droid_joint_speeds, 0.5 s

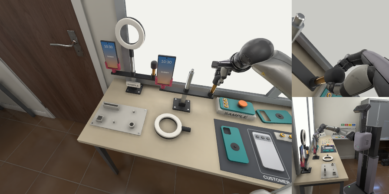R joints 150 81 46 104 77 76 -136, 488 -383 1002, -1 1 -100, 92 -39 -1, 25, tips 12 19 104, 20 58 105, 5 56 105, -9 36 47. Torso joints 689. Base. Head -10 48. Camera 128 -16 1360, 66 -12 -74, -17 -98 0

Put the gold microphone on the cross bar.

[-0.03, 0.03, -0.03, 0.03, -0.04, -0.04, 0.02, 0.87, 0.000, 0.000, 0.000, 0.000, 0.000, 0.000, 0.000, 0.000, 0.000, 0.000, 0.000, 0.000, 0.000, 0.000, 0.000, 0.000, 0.00, 0.00]
